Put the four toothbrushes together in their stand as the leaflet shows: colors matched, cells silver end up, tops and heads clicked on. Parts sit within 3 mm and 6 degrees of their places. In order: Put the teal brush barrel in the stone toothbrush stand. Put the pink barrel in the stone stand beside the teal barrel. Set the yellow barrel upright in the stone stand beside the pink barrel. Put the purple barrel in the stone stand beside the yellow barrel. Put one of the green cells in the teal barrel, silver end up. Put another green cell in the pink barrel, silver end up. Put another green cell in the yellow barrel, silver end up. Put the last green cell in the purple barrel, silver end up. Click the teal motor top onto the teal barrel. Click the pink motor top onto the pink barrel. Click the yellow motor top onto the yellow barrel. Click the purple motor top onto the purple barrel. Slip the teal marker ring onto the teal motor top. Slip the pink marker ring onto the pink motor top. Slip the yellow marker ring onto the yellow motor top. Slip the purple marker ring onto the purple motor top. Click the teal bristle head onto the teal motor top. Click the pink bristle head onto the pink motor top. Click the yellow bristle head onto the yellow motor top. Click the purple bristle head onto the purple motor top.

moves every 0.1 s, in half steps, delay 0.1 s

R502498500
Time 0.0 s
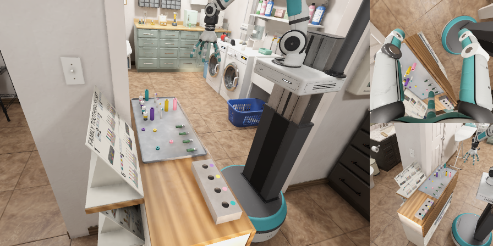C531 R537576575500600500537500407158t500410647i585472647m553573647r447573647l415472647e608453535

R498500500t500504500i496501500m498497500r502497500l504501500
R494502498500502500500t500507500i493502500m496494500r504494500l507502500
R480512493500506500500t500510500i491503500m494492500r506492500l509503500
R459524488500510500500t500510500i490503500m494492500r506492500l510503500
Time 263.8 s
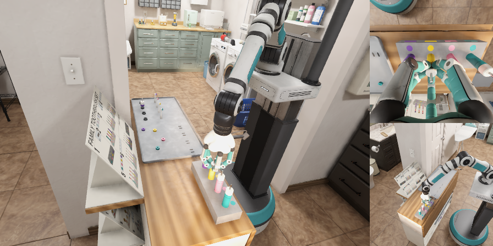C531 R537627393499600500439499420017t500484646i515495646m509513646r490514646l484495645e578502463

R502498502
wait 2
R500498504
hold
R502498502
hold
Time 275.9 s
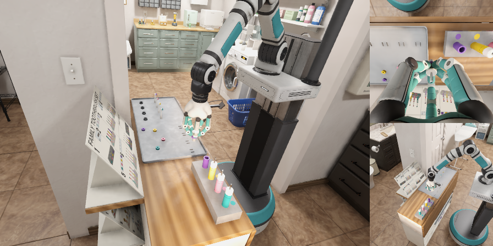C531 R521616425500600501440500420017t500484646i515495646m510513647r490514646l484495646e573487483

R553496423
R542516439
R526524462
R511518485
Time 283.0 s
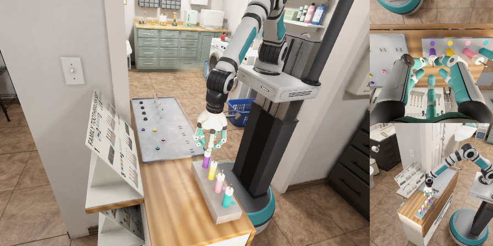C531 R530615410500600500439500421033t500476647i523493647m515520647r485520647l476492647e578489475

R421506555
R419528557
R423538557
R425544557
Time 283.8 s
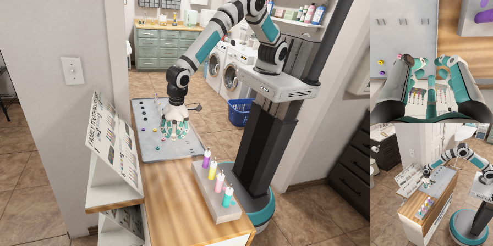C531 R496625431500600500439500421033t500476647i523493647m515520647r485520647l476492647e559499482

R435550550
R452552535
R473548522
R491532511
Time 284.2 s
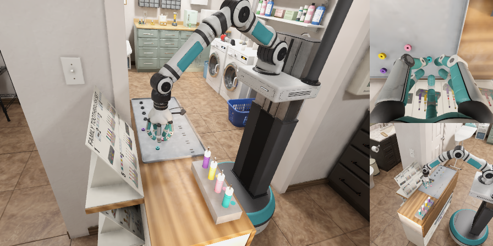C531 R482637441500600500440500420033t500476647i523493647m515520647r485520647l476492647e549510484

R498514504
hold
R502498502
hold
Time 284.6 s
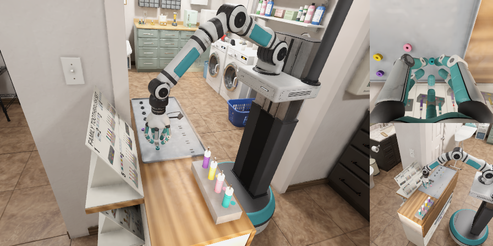C531 R480641442500600500440500420033t500476647i523493647m515520647r485520647l476492647e547514484

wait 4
R500500502
R500504502
R502516500
R502528500500500498500
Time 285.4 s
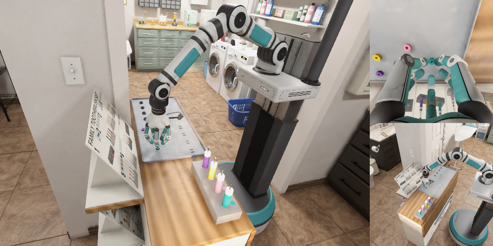C531 R480642442500600500440500420033t500476647i523493647m515520647r485520647l476492647e547514484

R502536500
R502532502
R502520502
R502508502
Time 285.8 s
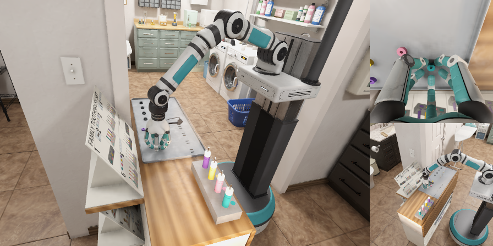C531 R480649441501600500440501420033t500476647i523493647m515520647r485520647l476492647e545520483

hold
Rm499500500
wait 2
R500502504t500503500i496501500m497497500r503497500l504501500
Rt500505500i495502500m497496500r503496500l505502500
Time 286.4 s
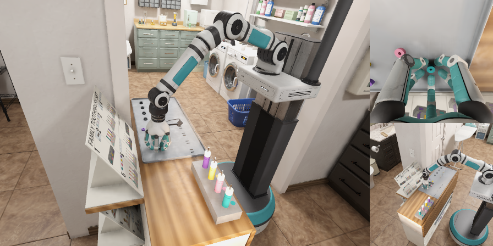C531 R480650441500600500440500420033t500476646i523493647m514519647r485520647l477492647e545520483

R502502504i495502500m497496500r503496500l505502500
Rt500505500i495502500m497495500r503495500l505502500
Rt500505500i495502500m497496500r503496500l505502500
Rt500505500i495501500m497496500r503496500l505502500
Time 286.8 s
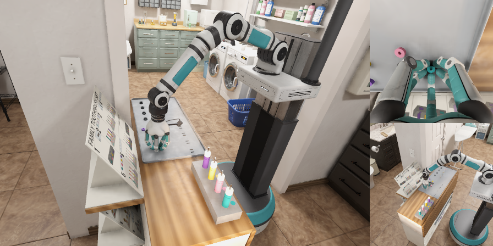C531 R480650441500600500440500420021t500482647i517495647m511515647r489515647l482494647e545521483

Rt500505500i495502500m497496500r503496500l505502500
Rt500501500i499500500m500499500r503496500l501500500
Rt500502499i497501498m498497498r502498498l503501498
Rt500505497i493502496m496494496r504495496l507502496
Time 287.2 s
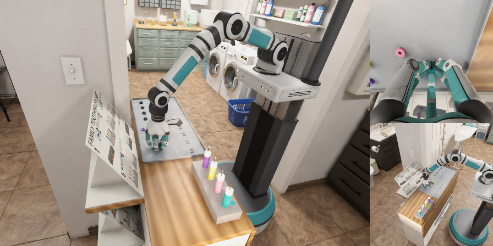C531 R480650441500600500440500420015t500484647i515495648m510513648r491512648l485495648e545520483

Rt500505497
Rr503496497
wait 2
R502496504
R504488502
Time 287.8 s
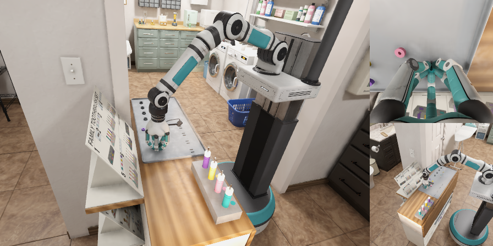C531 R480650441500600500440500420014t500485646i514496647m509512647r491512646l485496647e545521483

R510470491
R521454479
R539450456
R558456434
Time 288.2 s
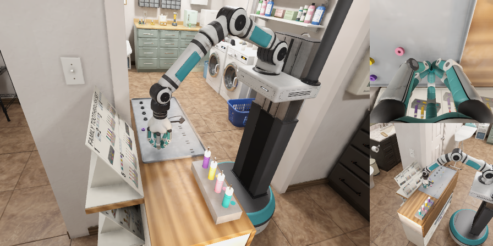C531 R484644438500600500440500420014t500485646i514496647m509512647r491512646l485495647e547516482

R565458422
R565460422
R566460424
R566460424
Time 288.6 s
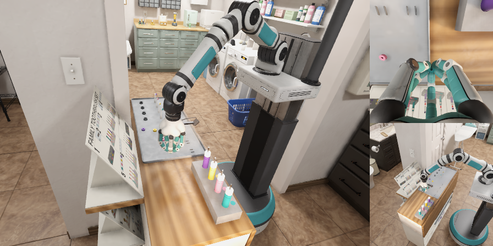C531 R498635420500600500440500420014t500485646i514496647m509512647r491512646l485495647e556510475

R565460422
R565462422
R565462422
R565460422
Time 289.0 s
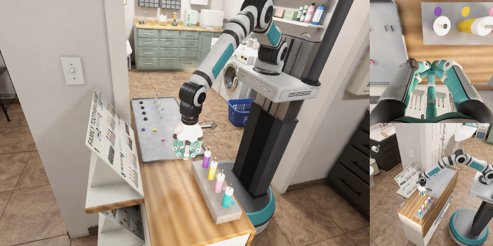C531 R513627403500600500440500420014t500485646i514496647m509512647r491512646l485495647e565506469

R565460422
R566460424
R566460424i493500497m495495497r503496498
R567460422
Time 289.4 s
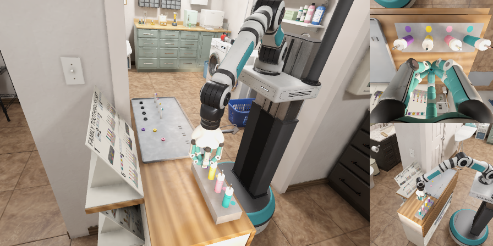C531 R528618385500600500440500420014t500485646i514496647m509512647r491512646l485495647e574506463

R567462422
R564466426
R554484439
R541506453
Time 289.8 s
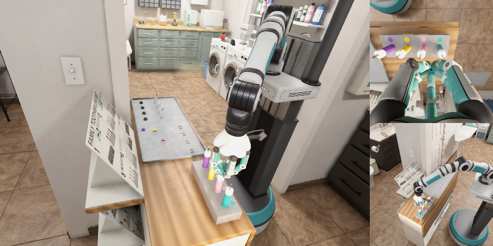C531 R542611368500600500440501420014t500485646i514495647m509512647r491512647l485495647e581511456

R523516475
R508512494
R500504504
hold
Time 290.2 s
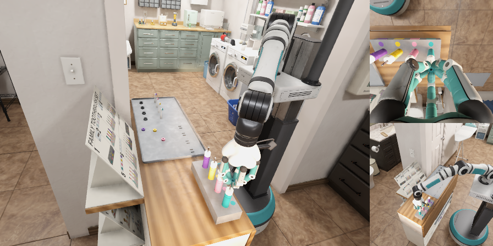C531 R546614363501600500440501420014t500485646i514495647m509512647r491512647l485495647e584516452

hold
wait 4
R502500504
R502504502
R502508502
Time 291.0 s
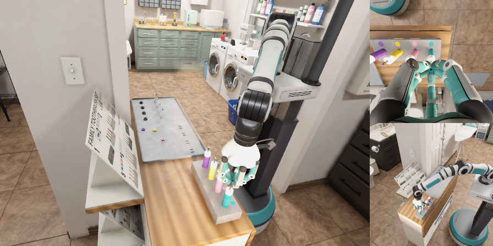C531 R546614363501600500440500420014t500485646i514495647m509512647r491512647l485495647e583516452

R502510504
R502510504
R502508504
R502508502
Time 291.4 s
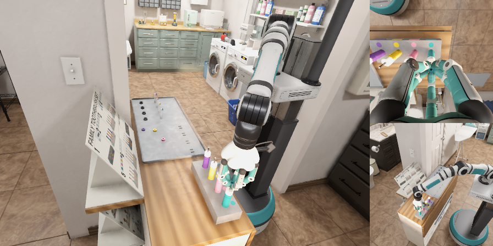C531 R546617363501600500440501420014t500485646i514495647m509512647r491512647l485495647e583517452

R502508502
R500508504
R500508504i494502497l507501497
R500508504
